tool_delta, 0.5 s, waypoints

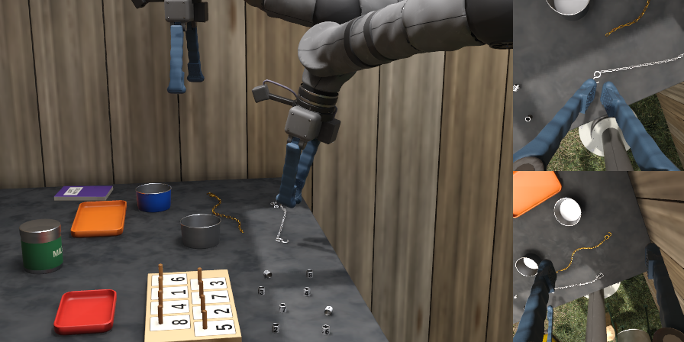R -138 221 1452, 1 100 0, 18 0 98, 124. L 52 377 1198, -24 96 12, 44 0 90, 8. Camera 459, 0 27 96, 100 1 0

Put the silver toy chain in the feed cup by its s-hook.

R500500500501501500500 L496503569499503503501
